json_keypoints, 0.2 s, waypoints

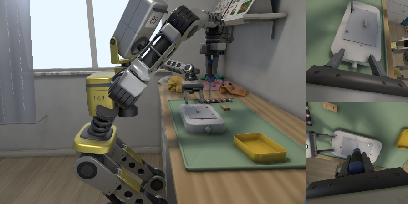R 412 7 237, 0 0 -100, 45 -89 0, 29. L 368 142 63, 0 -75 -66, -100 0 0, 70. Base. Camera 136 -999 383, 1 96 -27, 100 -2 -2
{"right": {"points": [411.9, 6.7, 357.1, 400.6, 29.2, 237.2, 422.9, -14.8, 237.0]}, "left": {"points": [368.0, 232.2, 142.4, 322.7, 142.1, 63.3, 412.6, 141.7, 63.4]}, "base": [0.0, 0.0, 0.000]}

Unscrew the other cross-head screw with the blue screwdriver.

{"right": {"points": [413.0, 23.6, 356.4, 416.8, 33.2, 236.4, 408.6, 14.7, 236.4]}, "left": {"points": [367.5, 231.6, 136.0, 321.8, 143.1, 55.3, 411.7, 142.1, 55.6]}, "base": [0.2, 0.1, 0.001]}
